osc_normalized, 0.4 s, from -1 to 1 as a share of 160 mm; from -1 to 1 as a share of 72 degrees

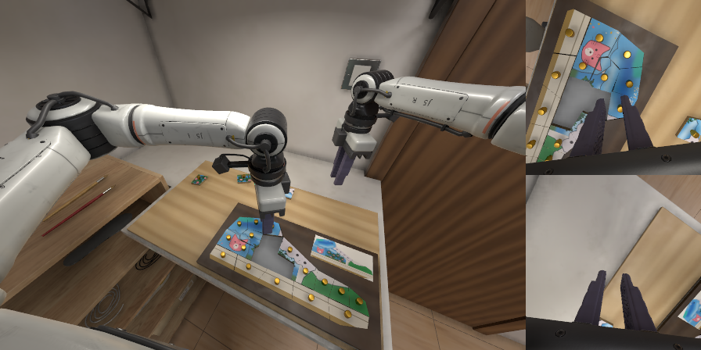R 594 -106 95, 0 0 -100, -97 -25 0, 24. L 398 73 69, 0 0 -100, 92 39 0, 24. Base. Camera 151 20 462, 72 18 -67, 24 -97 0

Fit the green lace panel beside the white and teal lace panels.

[0.000, 0.000, 0.000, 0.000, 0.000, 0.000, 0.63, 0.302, 0.567, -0.001, 0.001, -0.001, -0.068, 0.62, 0.000, 0.000, 0.000]
